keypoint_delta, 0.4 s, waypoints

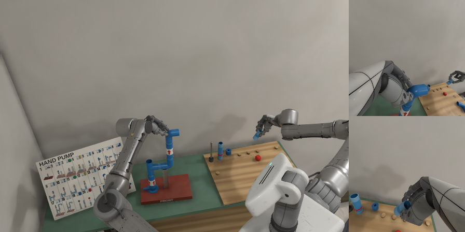R 396 1097 1339, -39 92 6, 0 -6 100, 18, tips 16 32 134, 26 67 135, 7 66 136, -11 47 60. L -93 906 1135, 69 72 10, 14 1 -99, 12, tips 16 -37 134, 26 -64 135, 6 -65 135, -11 -44 71. Base. Camera 1300, -3 58 81, 100 6 0

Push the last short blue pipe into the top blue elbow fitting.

R453473458438461513435460483t502523493i498490497m500488495r500500500 L500500500501500495499499504t500500500i500500500m500500500r500500499 B500500500
